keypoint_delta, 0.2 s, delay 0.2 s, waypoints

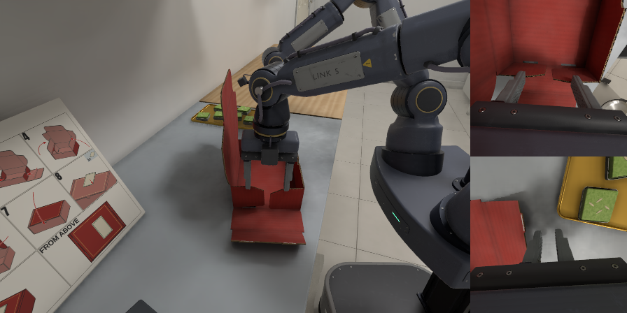R 80 444 909, -14 99 1, 8 1 100, 20. L 62 392 521, -1 100 1, 100 1 -9, 72. Base. Camera 468, -1 53 85, 100 2 0

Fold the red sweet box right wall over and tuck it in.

R498500491 L500512499508499500499501501 B500499500
